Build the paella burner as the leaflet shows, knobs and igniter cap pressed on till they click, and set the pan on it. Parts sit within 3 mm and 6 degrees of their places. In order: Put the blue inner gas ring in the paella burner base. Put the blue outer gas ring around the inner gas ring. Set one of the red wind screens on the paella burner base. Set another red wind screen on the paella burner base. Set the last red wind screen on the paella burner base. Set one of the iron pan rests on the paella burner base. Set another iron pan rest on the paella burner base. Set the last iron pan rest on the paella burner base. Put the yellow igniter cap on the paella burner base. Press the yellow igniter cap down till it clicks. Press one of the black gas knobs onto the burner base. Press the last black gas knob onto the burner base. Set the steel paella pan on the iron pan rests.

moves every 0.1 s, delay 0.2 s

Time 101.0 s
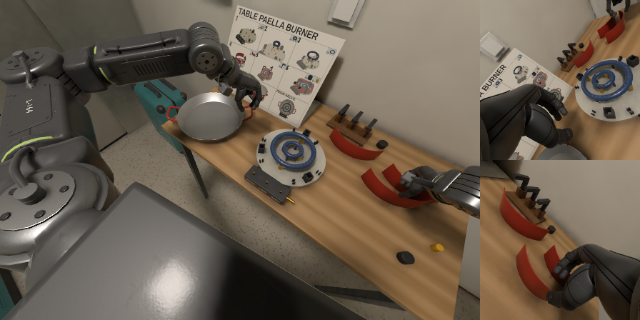C557 R606613301500600500563500578028t512519604i520560605m505560605r492534556l482533550e622543217 L503591355500600500410500456020t512477604i520445605m505445605r492466555l482467550e410552327 E529558

R499504500
R499510500
R499517500
R499521499
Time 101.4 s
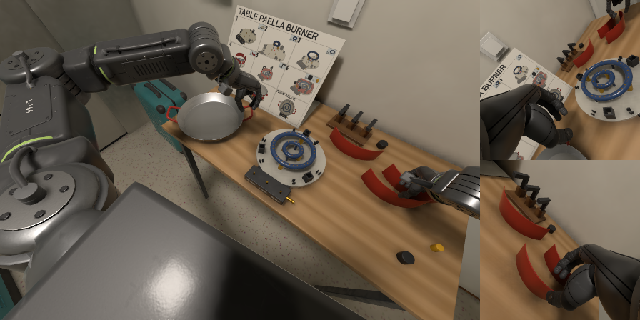C557 R606614301500600500562500578028t512519604i520560605m505560605r492534556l482533550e622543218 L503591355500600500410500456020t512477604i520445605m505445605r492466555l482467550e410552327 E529558

R500521499
R500518499
R500512499
hold
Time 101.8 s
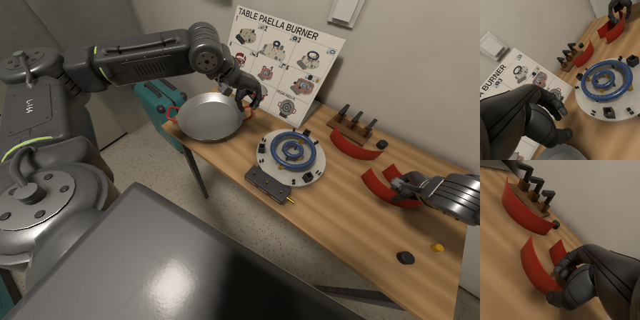C557 R606621301500600500562500578028t512519604i520560605m505560605r492534556l482533550e621546219 L503591355500600500410500456020t512477604i520445605m505445605r492466555l482467550e410552327 E529558

hold
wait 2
Rt501512501i498493501m498492502
Rt501514501i499492501m498491501
Rt501512500m498490500
